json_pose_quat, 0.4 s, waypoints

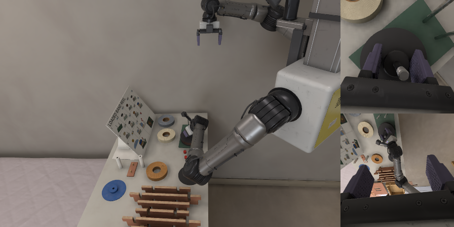R 546 29 574, 0 7 -100, -66 -75 -5, 94. L 549 197 68, 63 -3 -77, -5 -100 0, 50. Base. Camera -307 816 987, 70 -41 -59, -57 -81 -12
{"right": {"position": [0.546, 0.029, 0.574], "rotation": [0.030, -0.936, 0.351, 0.014], "gripper": 0.094}, "left": {"position": [0.549, 0.197, 0.068], "rotation": [0.009, 0.941, -0.024, 0.336], "gripper": 0.050}, "base": [0.000, 0.000, 0.000]}

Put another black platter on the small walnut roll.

{"left": {"position": [0.543, 0.198, 0.073], "rotation": [0.009, 0.942, -0.024, 0.335], "gripper": 0.053}}
